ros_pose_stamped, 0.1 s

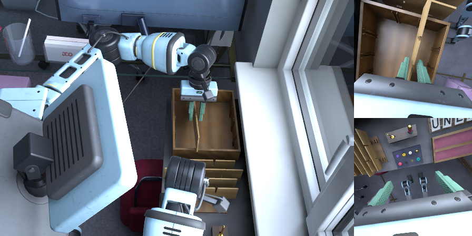R 495 -63 259, 0 0 -100, 0 -100 0, 110. L 569 386 87, 0 -29 -96, -100 0 0, 21. Base. Camera 422 -515 1228, 6 61 -79, 100 -1 7
right_pose: {position: {x: 0.4946, y: -0.0631, z: 0.2589}, orientation: {x: 1.000, y: 0.000, z: 0.001, w: 0.000}}
right_gripper: {position: 0.1100}
left_pose: {position: {x: 0.5687, y: 0.3864, z: 0.0867}, orientation: {x: 0.700, y: -0.699, z: 0.103, w: 0.103}}
left_gripper: {position: 0.0210}
base: {forward: 0.0000, left: 0.0000, turn_left: 0.000}

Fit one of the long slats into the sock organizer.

left_pose: {position: {x: 0.5689, y: 0.3848, z: 0.0852}, orientation: {x: 0.700, y: -0.699, z: 0.103, w: 0.102}}
left_gripper: {position: 0.0000}
